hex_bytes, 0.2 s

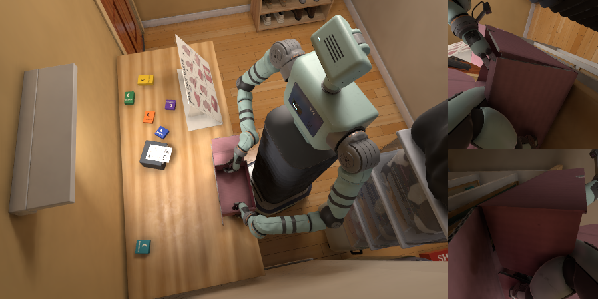R -19 1273 421, -70 71 1, 6 7 -100, 0, tips 10 30 104, 17 39 104, 2 41 104. L 28 1275 201, -47 88 -9, 21 1 -98, 5, tips 11 -30 103, 17 -47 104, 4 -49 104. Base. Camera 1300, -2 93 38, 100 2 0

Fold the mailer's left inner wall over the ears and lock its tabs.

80A804807800800800FFF8008008008008008008008008007F57DB80187D7FA806FFF800800800800800800800800800800800800
